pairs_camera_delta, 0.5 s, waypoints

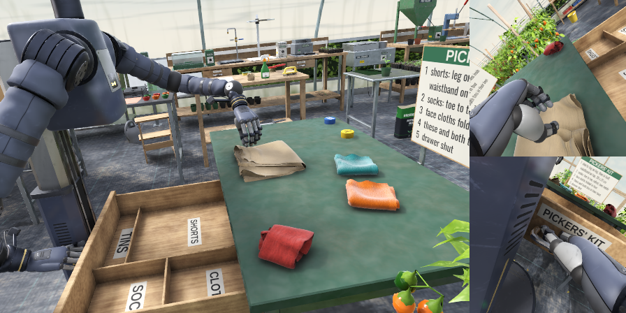R -488 347 949, 35 71 61, 88 -46 4, 0, tips 64 96 80, 24 87 108, 5 84 111, -13 79 106, -33 104 102. L 41 -52 1132, 15 97 18, -28 -14 95, 27, tips 15 -26 124, 21 -67 125, 4 -68 125, -13 -68 122, -28 -70 109. Base. Camera 1317, -9 -92 -38

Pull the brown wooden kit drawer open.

R: position x=-5 y=-2 z=-3 rotation rx=+0.3 ry=+0.4 rz=-0.9 thumb thumb_x=+0 thumb_y=+0 thumb_z=+0 index index_x=-1 index_y=-7 index_z=-3 middle middle_x=+0 middle_y=+0 middle_z=+0 ring ring_x=+0 ring_y=+0 ring_z=+0 little little_x=+0 little_y=-1 little_z=+1 | L: position x=-1 y=+0 z=+0 grip=-1 thumb thumb_x=+0 thumb_y=+0 thumb_z=+0 index index_x=+0 index_y=-1 index_z=+0 middle middle_x=+0 middle_y=+0 middle_z=+0 ring ring_x=+0 ring_y=+0 ring_z=+0 | base forward=+0 left=+0 turn_left=+0.0
